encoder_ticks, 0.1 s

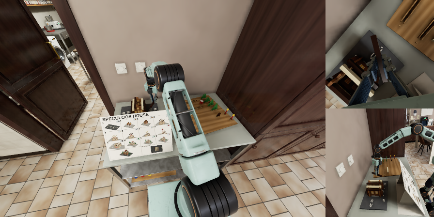R joints -8 56 1 61 -7 54 42, 713 84 148, 16 -6 -98, -49 -87 -3, 14. Torso joints 404. Base. Camera 1 122 744, 71 -11 -70, -16 -99 0
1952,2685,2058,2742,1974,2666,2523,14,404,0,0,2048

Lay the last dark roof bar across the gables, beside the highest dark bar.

1936,2677,2082,2727,1958,2687,2454,8,404,0,0,2048
